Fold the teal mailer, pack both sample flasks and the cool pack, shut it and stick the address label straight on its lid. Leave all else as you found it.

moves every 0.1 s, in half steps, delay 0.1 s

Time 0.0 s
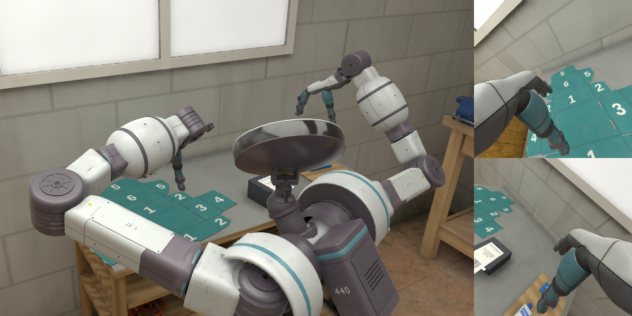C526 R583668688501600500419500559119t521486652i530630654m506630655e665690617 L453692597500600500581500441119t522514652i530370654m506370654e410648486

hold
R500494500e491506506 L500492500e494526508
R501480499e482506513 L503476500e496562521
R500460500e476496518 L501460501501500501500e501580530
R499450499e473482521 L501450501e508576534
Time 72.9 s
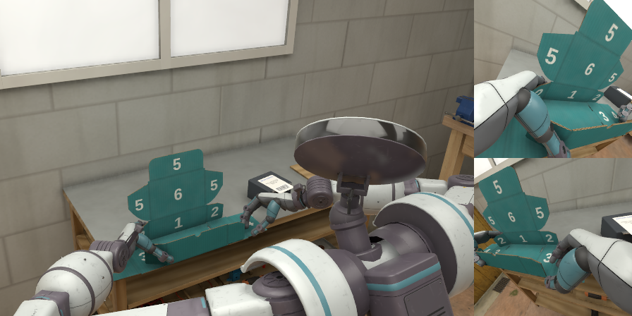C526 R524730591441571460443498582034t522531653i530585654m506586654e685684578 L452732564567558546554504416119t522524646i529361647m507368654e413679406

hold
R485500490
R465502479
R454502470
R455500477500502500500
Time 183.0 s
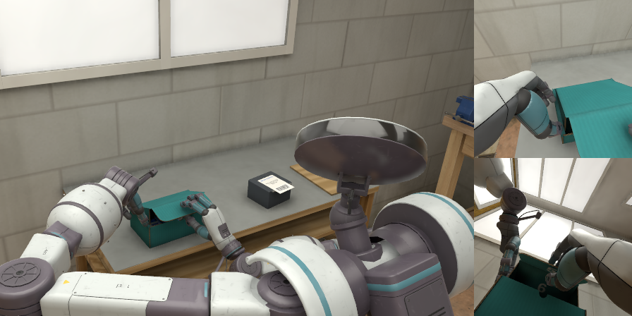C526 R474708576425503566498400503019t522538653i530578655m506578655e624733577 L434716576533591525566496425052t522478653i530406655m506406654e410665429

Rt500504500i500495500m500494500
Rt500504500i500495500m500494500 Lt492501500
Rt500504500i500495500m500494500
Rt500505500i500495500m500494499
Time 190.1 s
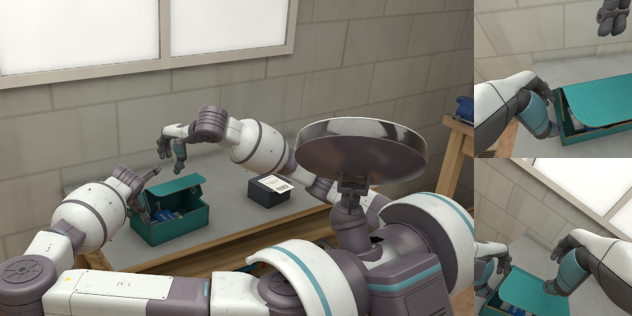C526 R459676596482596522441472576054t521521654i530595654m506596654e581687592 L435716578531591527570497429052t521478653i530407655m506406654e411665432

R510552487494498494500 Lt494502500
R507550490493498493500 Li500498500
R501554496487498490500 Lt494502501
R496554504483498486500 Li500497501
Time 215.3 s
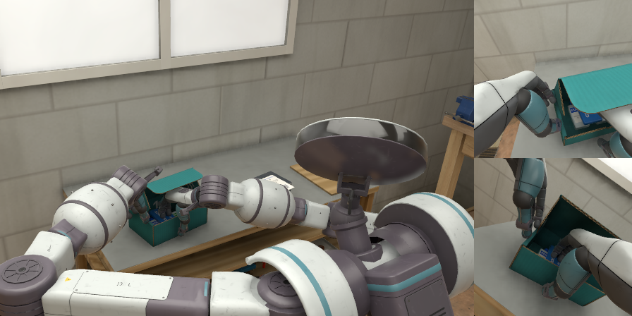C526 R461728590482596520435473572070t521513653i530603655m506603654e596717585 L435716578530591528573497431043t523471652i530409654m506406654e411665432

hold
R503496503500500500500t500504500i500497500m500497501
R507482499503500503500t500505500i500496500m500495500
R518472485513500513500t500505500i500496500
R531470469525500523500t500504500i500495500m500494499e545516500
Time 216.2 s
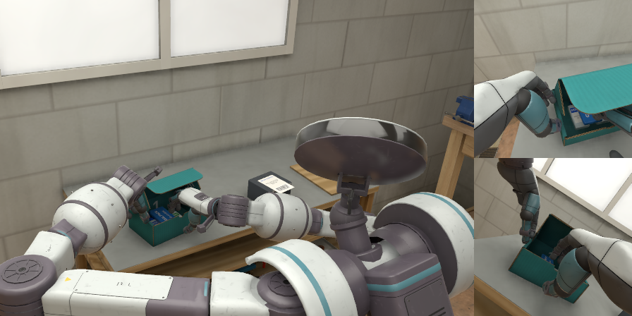C526 R469719582462583541445444561056t522520653i530596655m506597654e607722584 L435716578530591528572497431043t523471652i530409654m506406654e411665432

R547458448515500513500i500501500m500499500e523510494
R540430455500500500500m500499500e493482510
R527406468486500489500e460454525
R516398479479500481500e439438529
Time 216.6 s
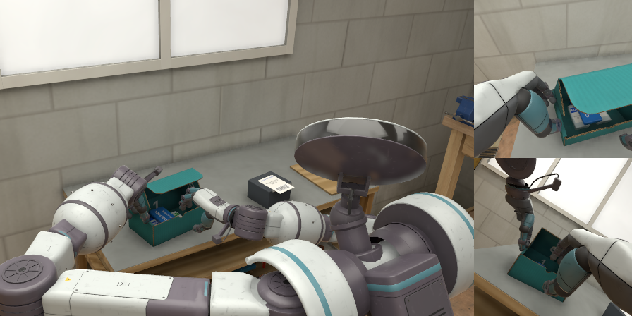C526 R478709573456576548449435557055t521520653i530596655m506596654e612724583 L435716578530591528573497431043t523471652i530409654m506406654e411665432

R504394496478500477500e426426531
R490396513478500477500e422422526
R469414539476500479500e426426519
R450438561476498479500e433436512
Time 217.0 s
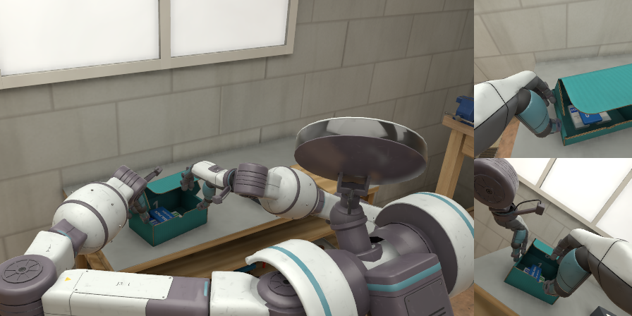C526 R478688572468588535441453566055t521520653i530596654m506595654e599711588 L435716578530591528573497431043t523471652i530409654m506406654e411665432

R437466579476500479500e441446508
R432482587477500480500
R432492590483500486500
R436496583490500490500
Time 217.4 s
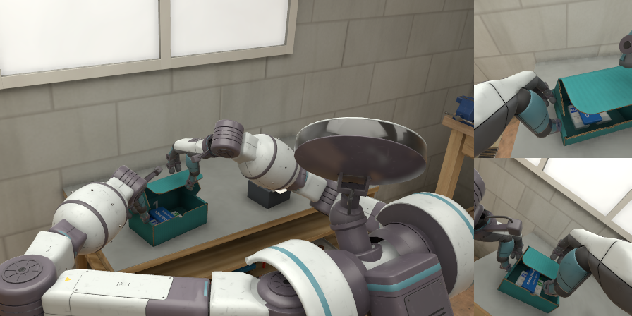C526 R467682587482597519435474572055t521520653i530596654m506595654e586699590 L435716578530591528572497431043t523471652i530409654m506406654e411665432

R459510555496500496500
R481528527499500499500
R494542508494500497500
R494546508487500490500e496506496
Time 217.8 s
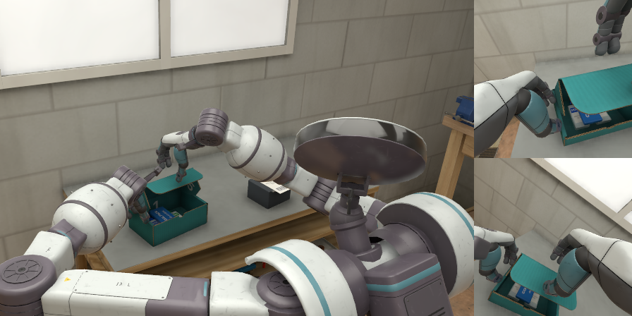C526 R460684596486598515434480572055t521520653i530596654m506595654e580696589 L435716578530591528572497431043t523471652i530409654m506406654e411665432

R491548511482500484500
R489550514482500482500
R489546511487500487500
R491538511496500496500t500501500
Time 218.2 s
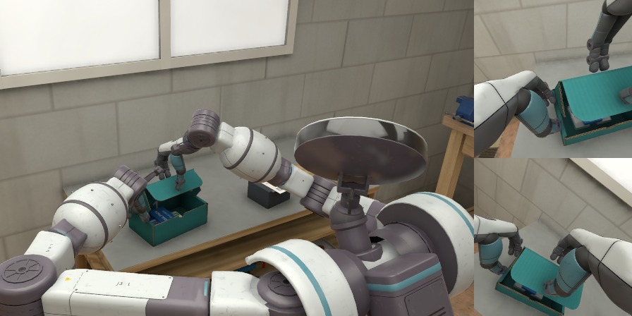C526 R459693597497600503433496574056t521519653i530596654m506595654e578697588 L435716578530591528573497431043t523471652i530409654m506406654e411665432

R496536507503500503500
R499538504508502509500t500502500
R501538499511500511500
R506534497514500514500t500503500
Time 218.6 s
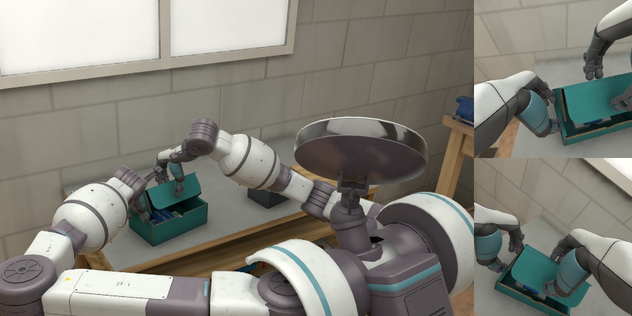C526 R458700598495600506433492574057t521519653i530596654m506595654e579701587 L435716578530591528573497431043t523471652i530409654m506406654e411665432

R509532494517500514500
R511530492520502517500t500504500
R511528492521500519500e550536499
R510528490521500519500t500505500e548536497
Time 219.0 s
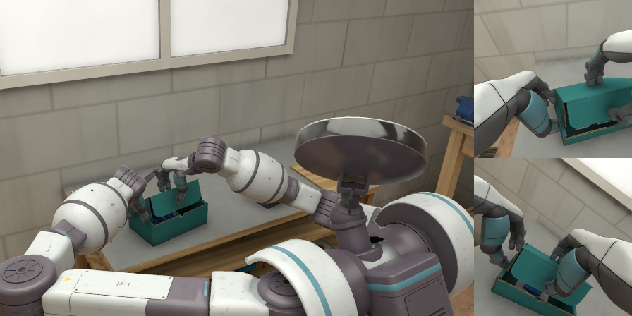C526 R460705596485597517435477573057t521519653i530596654m506596654e586708586 L435716578530591528572497431043t523471652i530409654m506406654e411665432

R507520496514500514500
R501512499
hold
Rt500504499
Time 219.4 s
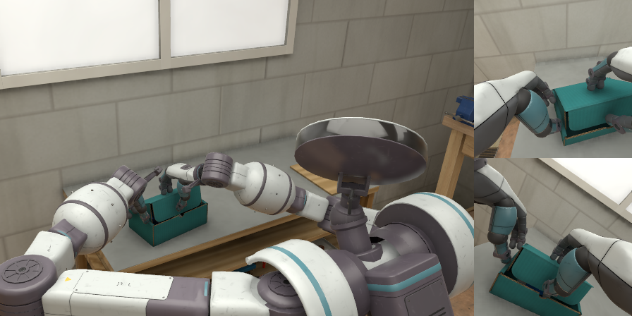C526 R461708595477594525437466570056t521520654i530596654m506596654e593713586 L435716578530591528573497431043t523471652i530409654m506406654e411665432

hold
R501508501503500503500
R506516497510500507500
R509520494507502504500 L501504501
R507516496494502494500i500499500 L497484497
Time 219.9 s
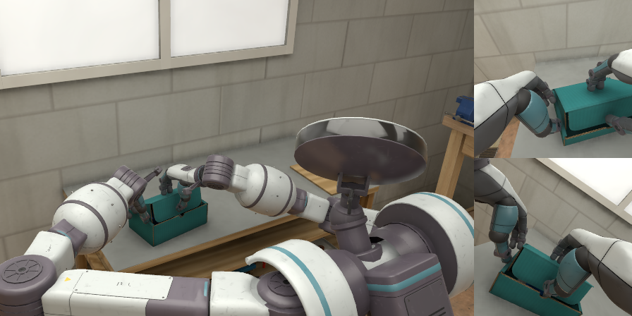C526 R461709595475593527438463569055t521521653i530596654m506597654e594715585 L435716578530591528572497431043t523471652i530409654m506406654e411665432

R503508497483500486500m500498500 L489472494504500496500
R503506497479500481500m500497500 L477472489516502487500t499503500
R503510494477500480500t500503500e476478504 L470484487526506480500
R503516494477500480500t500500501m500496500 L468488487528506478500
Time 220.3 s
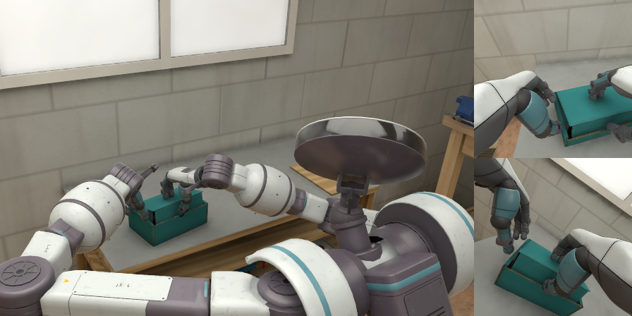C526 R463711594482596520436473572054t522523653i530596655m506598654e592714585 L433712577533589531572497431050t522477653i530407654m506406654e410665428

R500520497477500480500t500498500 L469488489528506478500
R500524500479500481500t500497500m501496500 L470488490527506476500
R500520500483500486500 L475492491523506480500
R500514500489500491500 L484494496
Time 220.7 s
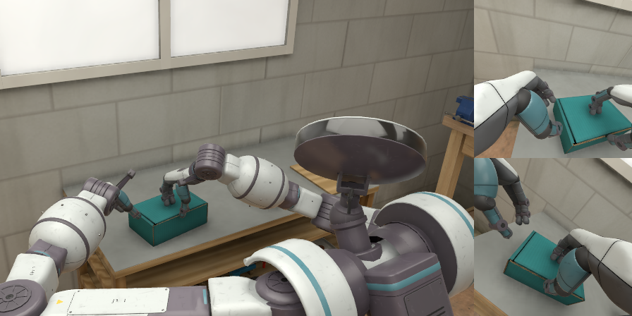C526 R463715592495600506434492574053t522522653i530595655m506595655e587711585 L428709575548576545569500427051t521478653i530407654m506406654e411669416

R501502499m500498500 L494498500506500497500
R500482500497500497500
R508454500
R525422500m499501500e501460518
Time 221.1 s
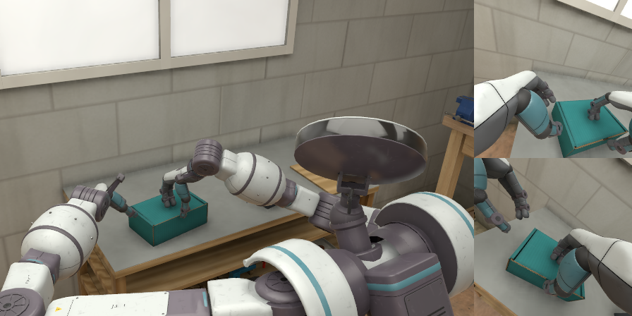C526 R464714592499600501433498575054t521521653i530596655m506593654e585710585 L426708575551571549568502426051t521478653i530407654m506406654e411670414

R557424500501500501500m499502500e530468524 Le499492501
R588452501504500504500e566492522
R607484501508500509500e600518516
R616500501514500514500e624530509
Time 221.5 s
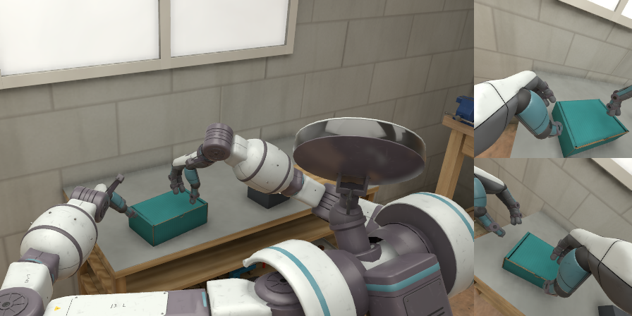C526 R473701592497600503433496574054t522521653i530596655m505595654e591705589 L426708575551570549568501426051t521478653i530407654m506406654e411669414

R617508499518500516500e637534502
R616508498520500517500e647532495
R615508496521500519500e650526487
R616510498521500519500e657522477
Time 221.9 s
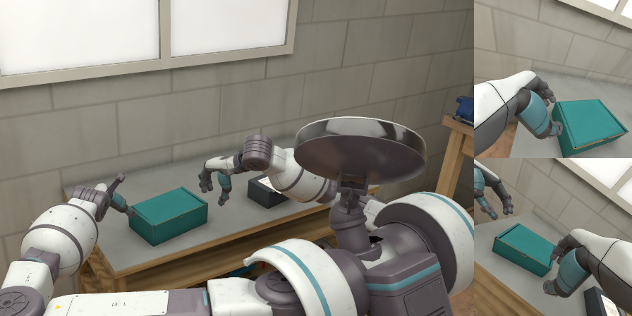C526 R496701592486598514435480573054t522521653i530595655m505595654e618711590 L426708575551571549568502426051t521478653i530407654m506406654e411669414

R616512501521500519500e666514466
R616510504520500517500e674502457
R613512509520498517500e681488445
R610516523521498519500e687472430
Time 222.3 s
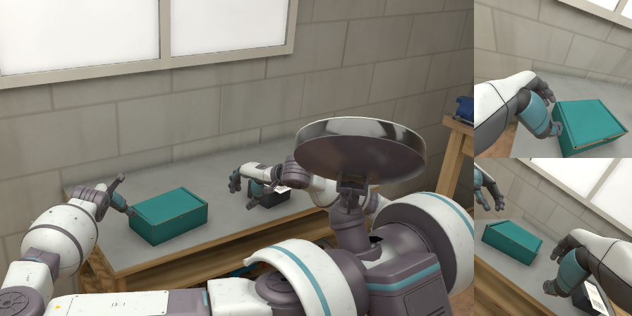C526 R519703593473592529439461568054t522521653i530595655m505595654e651714584 L426708575551571549568502426051t521478653i530407654m506406654e411669414

R602522540520500520500e683454423
R592526556520500520500e663438420
R582528566521500519500e642426424 L500500500
R576528571521500519500e621402437
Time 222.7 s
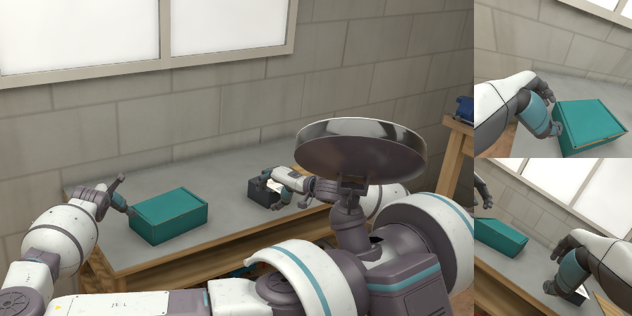C526 R539706600461583541444444561054t522521653i530595655m505595654e687706569 L426708575551571549568502426051t521478653i530407654m506406654e411669414

R576530574521500519500e598380451
R577530575520500520500e578388457
R577532575520500520500e555414462
R576532574520500517500
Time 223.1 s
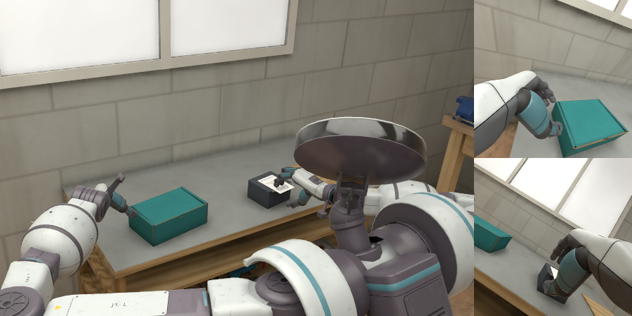C526 R554711615451570552453429551054t522521653i530595655m505595654e708684558 L426708575551571549568502426051t521478653i530407654m506406654e411669414

R566526567518500516500
R539516540511500511500
hold
hold
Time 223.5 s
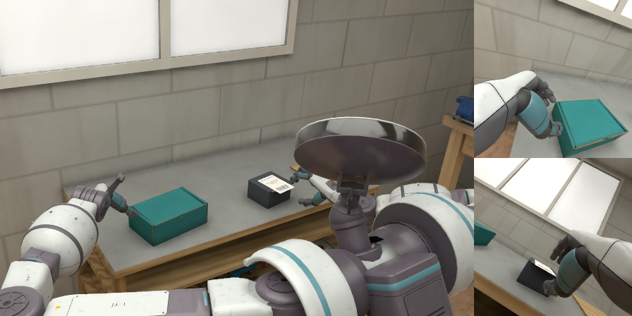C526 R566716628444558559460419543054t522521653i530595655m505595654e713674554 L426708575551571549568501426051t521478653i530407654m506406654e411669414

hold
hold
hold
hold
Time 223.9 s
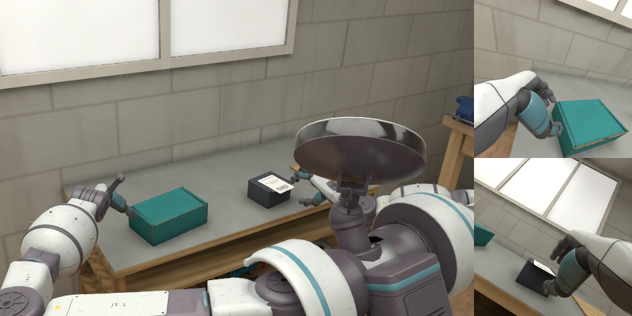C526 R566715628444558559461418542054t522521653i530595655m505595654e713674554 L426708575551571549568501426051t521478653i530407654m506406654e411669414

R501498499
hold
hold
hold
R490506513t500502500i500498500m500498500 Lt500498500i500501500m500502500
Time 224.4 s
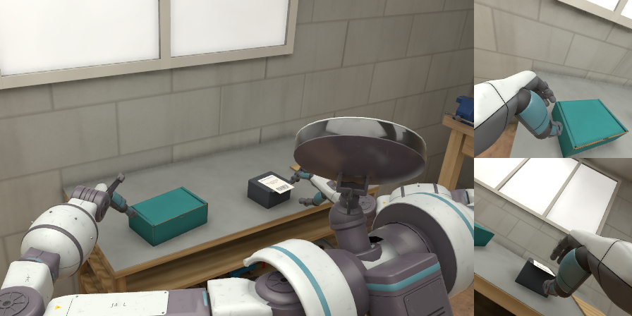C526 R567715627444558559461418542054t522521653i530595655m505595654e713674554 L426708575551571549568501426051t521478653i530407654m506406654e411669414

R477514525500502500500t500505500i500495500m500494500 Lt500494500i500505500m500506500
R470516532t500509500i500491500m500491500 Lt500491500i500508500m500509500
R467512532500502500500t500511500i500489500m500490500 Lt500489500i500510500m500511500
R469506534i500495500m500495500 Lt500490500i500511500m500511500
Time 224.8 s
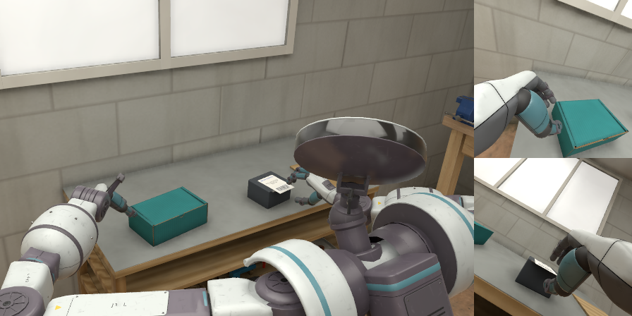C526 R563717631444558560461418543045t522525653i530591655m505590654e711684555 L426708575551571549568501426042t521473653i530411654m506411655e411669414

R469504531500502500500t500502500i500496500m500496500 Lt500491500i500511500m500511500
R480500520t500498500i500499500m501500500 Lt500491500i500506500m500505500
Rt500504499i500495499m500497499 Lt500498500i500504500m500504500
Rt499500500i500499500m500499500 Lt500497500i500503500m500502500
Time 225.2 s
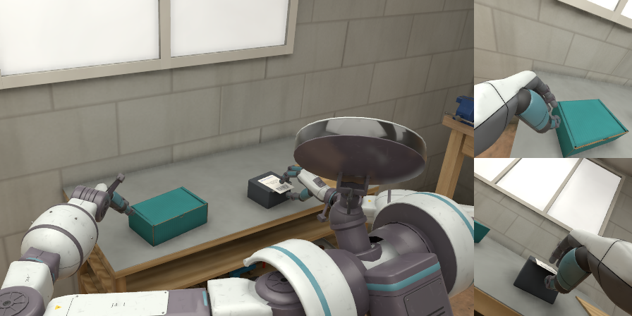C526 R557718637445558560462418543032t522531653i530584655m506584654e705695557 L426709575551571549568501427018t521461653i530423654m506424655e411669414

R501500499t500501500i500499500 Lt500499499m500502499
Rt501508499i500495499m500497500 Lt501489497i500507498m500505498
Rt500501500i500498500m500498500 Lt500498500i500501500m500501500
Rt500503500i500496500m500495500 Lt500496499i500503499m500501500
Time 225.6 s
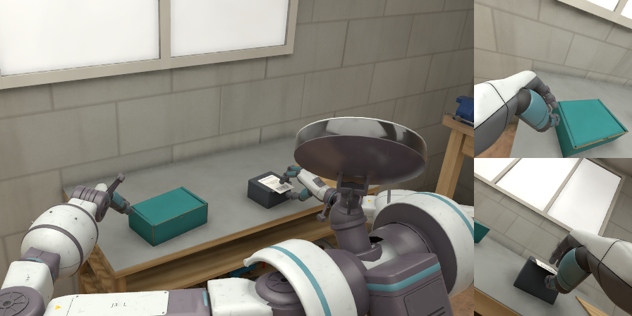C526 R557718637445558560462418543028t522533653i530581654m506582654e705695557 L426708575551571549568502426010t522457652i530427654m506427654e411669414

Rt499501501i500498501m500496500 Lt499505502i500497501m500498501
Ri500497500m500495500 Lt500503501
Rt500503500i500496500m500495500
Rt500504500i500495500m500495500
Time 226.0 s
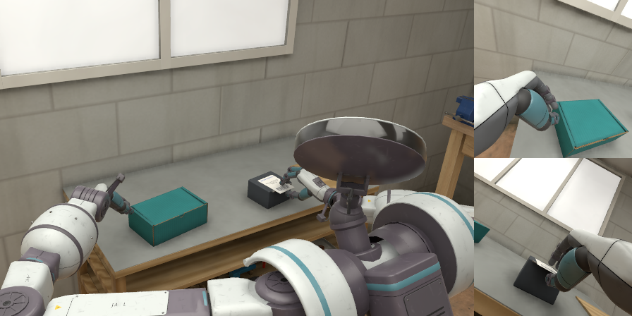C526 R557718637445558560462418543020t521537653i530577655m506577654e705695557 L426708575551571549568501426010t521457653i530427654m506427654e411669414

Rt500504500m500495500
Rt500504500i500495500m500495500
Rt500504500i500495500m500495500
Rt500504500i500495500m500495500
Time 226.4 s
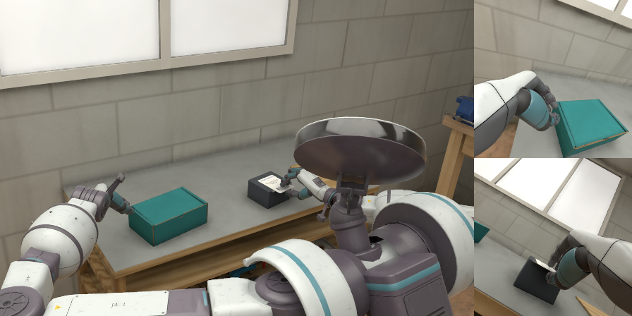C526 R557718637445558560462418543010t522541653i530572655m506571654e705695557 L426708575551571549568501426011t522458653i530426654m506427654e411669414

Rt500504500i500495500m500495500
Rt500504500i500495500m500499500
Rt500505500i500498500
Rt500503499i500497499m500497499
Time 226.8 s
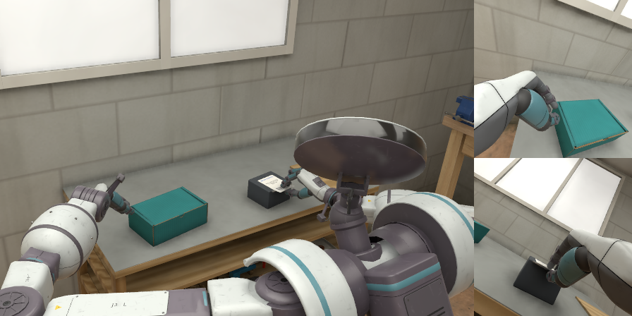C526 R557718637445558561462418543003t521544654i530567655m505567655e705695557 L426708575551571549568502426011t522458653i530426654m506427654e411669414

Rt501508497i500494497m501495498
Rt501512495i500490496m501493497
R501496499t501514495i500490496
R506486494
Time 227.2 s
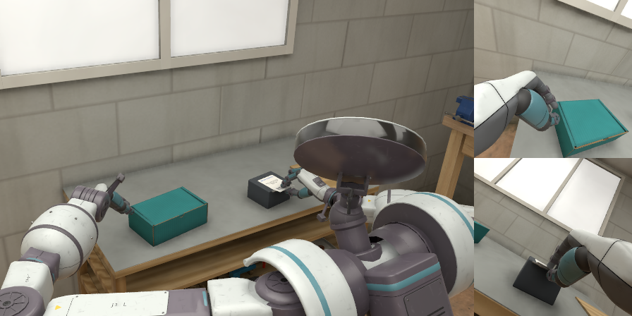C526 R557718637445557561462418543000t522546653i530566655m506567655e705695557 L426708575551571549568502426011t522458653i530426654m506427654e411669414

R510476490i499490496
R513468485t501510497m500494497
R514454480
R517430472
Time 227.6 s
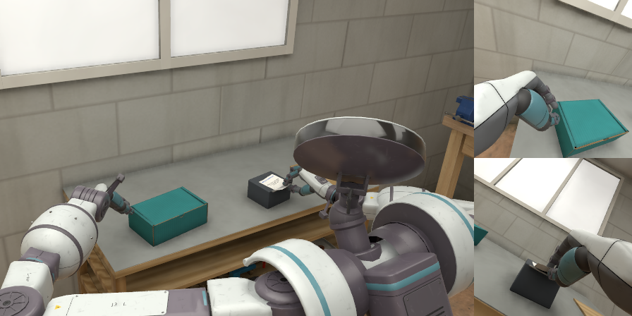C526 R559714636445558561462418543000t521550652i530564654m506565654e707690557 L426708575551571549568501426011t522458653i530426654m506426654e411669414

R503414463500496500500t501504499i500495498m500500501
R478414457501490499500
R445436461500478497500e487502515
R418462471499464499500i499495498e466542528
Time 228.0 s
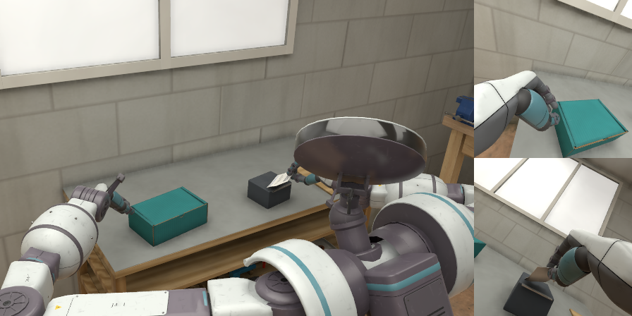C526 R559698629444558559460418542000t521550652i530564654m506563654e711678556 L426708575551571549568502426011t522458653i530426654m506426654e411669414

R408482478500458500500t502506498i499494498m500499499e455554537
R415492485500460500500t502508498i499493498e455550537
R424494485500464500500t502509497i500492497m500498499e452532539
R432494485500468500500
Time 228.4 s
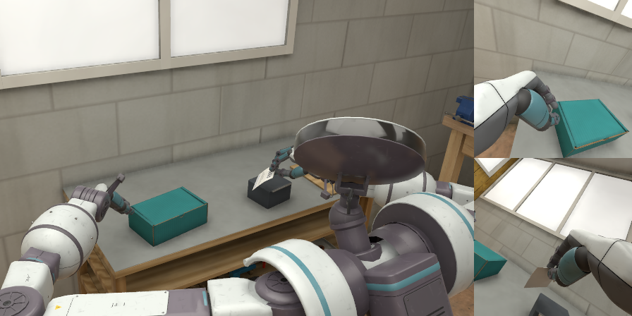C526 R542693623432559544450419531000t521549652i530563654m506563653e703686563 L426709575551571549568501426011t522458653i530426654m506426654e411669414

R436494487500470500500t502510497i499491497m500497499
R442494490500472500500
R443496491500474500500
R445498490500474500500
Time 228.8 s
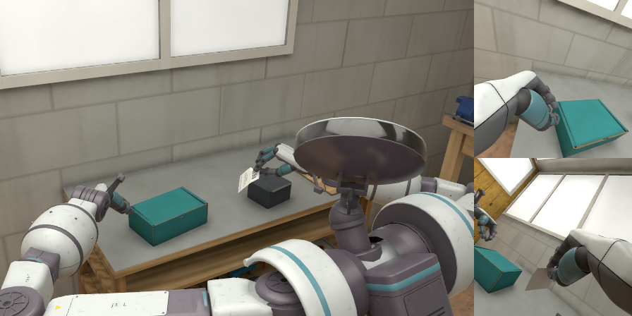C526 R529692620424559528444419520000t521550652i529563654m506562653e694686571 L426708575551571549568501426011t522458653i530426654m506426654e411669414

R443496488499474499500t503511496i500491496
R443494488499474499500
R439494490499472499500e442472543
R422496487500464497500e419480552
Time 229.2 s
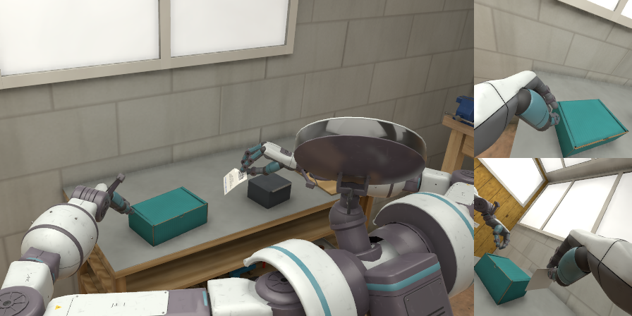C526 R517691617421559515441420510000t521550652i530563654m506562653e685680580 L426708575551571549568501426011t522458653i530426654m506426654e411669414

R404494482500456497500e396478560
R393492480501452499500e377476563
R390492480499452499500
R390492480499452499500
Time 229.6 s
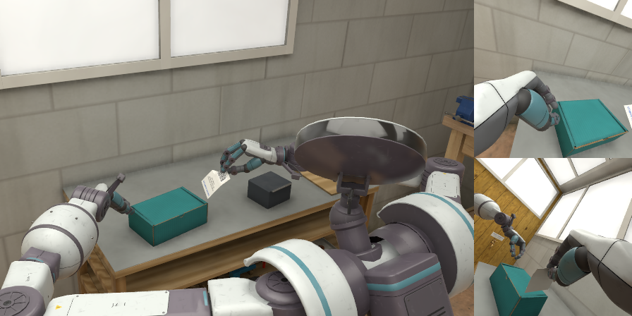C526 R500690613421560492440420492000t521550652i530563654m506562653e665676591 L426709575551571549568501426011t522458653i530426654m506426654e411669414

R390490480500452497500
R391492478501454499500
R391492478501454499500
R394494478500456497500
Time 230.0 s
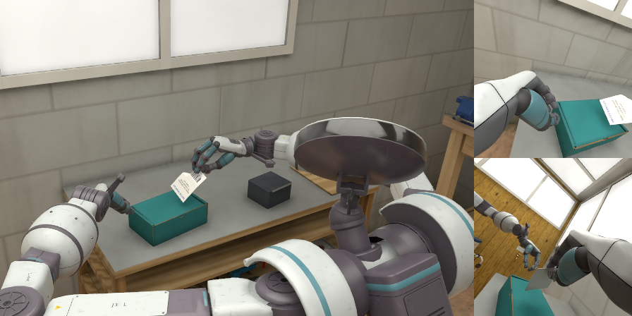C526 R478688608429561466445421473000t521550652i530563654m506562653e634674599 L426708575551571549568501426011t522458653i530426654m506426654e411669414

R398494480500458497500
R429496485499470499500
R468500493500486500500t504511497i499490496m500499500
hold
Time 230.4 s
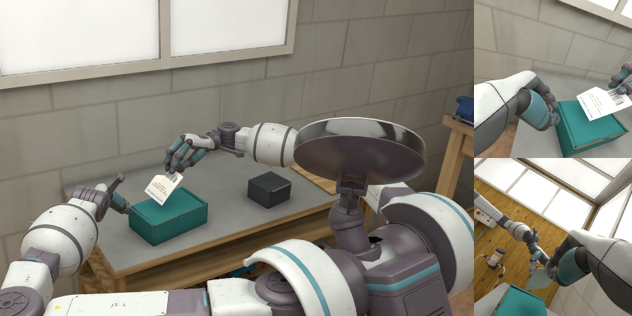C526 R459687603442562447454421459000t521550652i530563654m506562653e600673599 L426709575551571549568501426011t522458653i530426654m506426654e411669414

hold
hold
R499518504497498497500
R499536513496494496500
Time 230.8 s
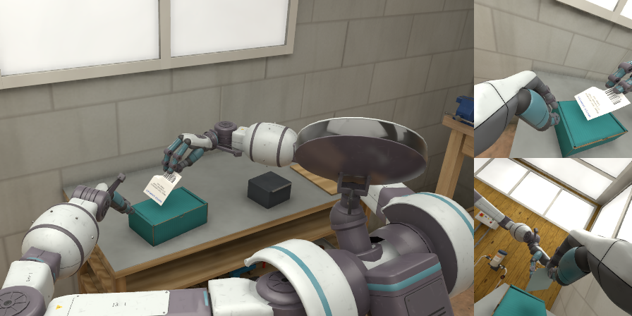C526 R459687603442562447455421458000t521550652i529563654m506562654e598673599 L426708575551571549568502426011t522458653i530426654m506426654e411669414

R500546517496492496500
R501544516496494496500
R501540510497496497500
R501536504
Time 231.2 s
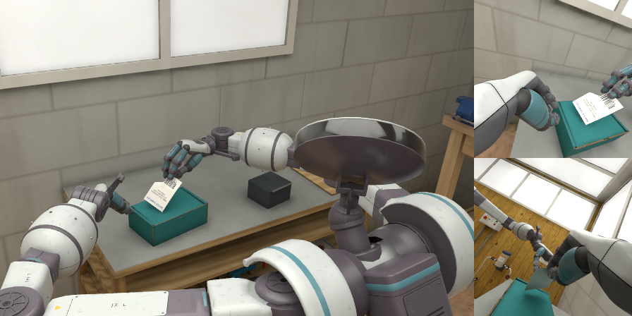C526 R459695606447562442454421458000t521550652i529563654m506562654e593676597 L426709575551571549568501426011t522458653i530426654m506426654e411669414

R507536507t504510497i500490496m501500500
R514536514t504508498i500492497
R517538517m500501500
R517540514
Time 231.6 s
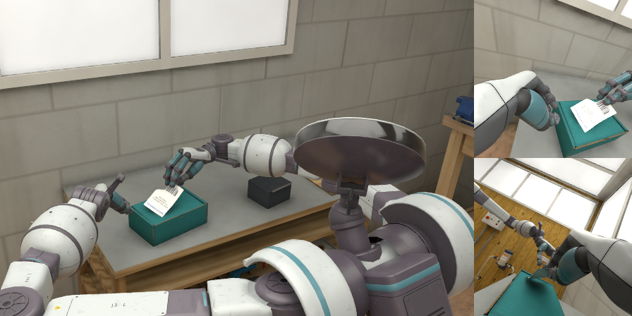C526 R461702607447562441454421458000t521549653i530563654m506562654e592680597 L426708575551571549568501426011t522458653i530426654m506426654e411669414

R514542511
R510540510m500499500e497510497
R506526506
Rt504508497i500491496
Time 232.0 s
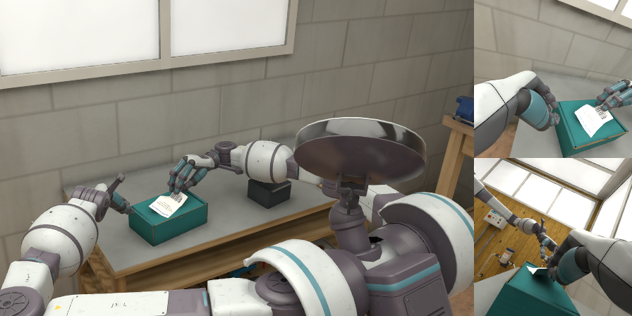C526 R464710610447561441454421459000t521549653i530563654m506563654e592684596 L426708575551571549568501426011t522458653i530426654m506426654e411669414

Rt504510497i500490496
Rt504512496i499489496m500498499
hold
Rt502506498i499495498m500499500
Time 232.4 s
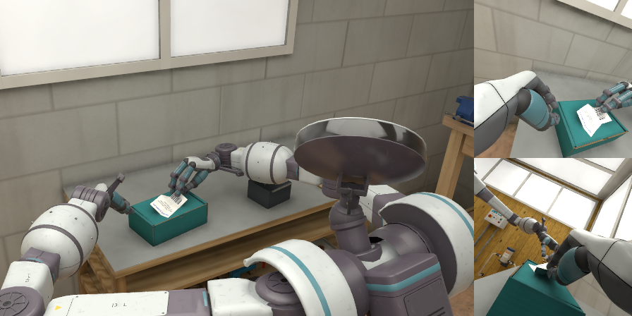C526 R464711610447562442454421458000t522549653i530563654m506563654e592684596 L426708575551571549568502426011t522458653i530426654m506426654e411669414

Rt500499500i501500500m500501500
R497500500i501501500
Rt500499500
Rt501498500i500501499m500502500
